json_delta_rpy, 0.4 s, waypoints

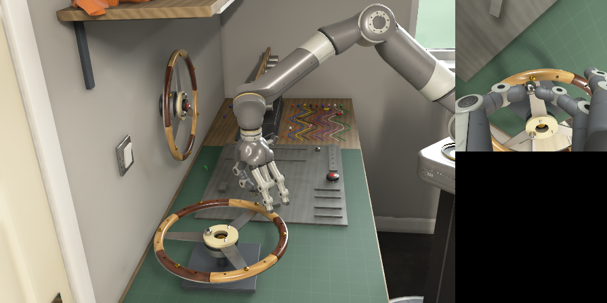R 573 -334 167, 0 3 -100, -7 100 3, 13, tips 0 -20 158, 30 96 176, 0 16 160, -30 95 176. Base. Camera 1310 634 879, -50 -75 -43, -81 58 -6

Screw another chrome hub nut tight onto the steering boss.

{"arm": {"position": {"x": 125.3, "y": 63.9, "z": -1.0}, "rotation": {"roll": -0.3, "pitch": 0.0, "yaw": 20.1}, "grip": 0.00, "thumb": {"thumb_x": 0.0, "thumb_y": 4.1, "thumb_z": -2.2}, "index": {"index_x": 0.0, "index_y": -0.4, "index_z": 0.2}, "middle": {"middle_x": 0.0, "middle_y": -6.6, "middle_z": -3.4}, "ring": {"ring_x": 0.0, "ring_y": 0.5, "ring_z": 0.0}}}
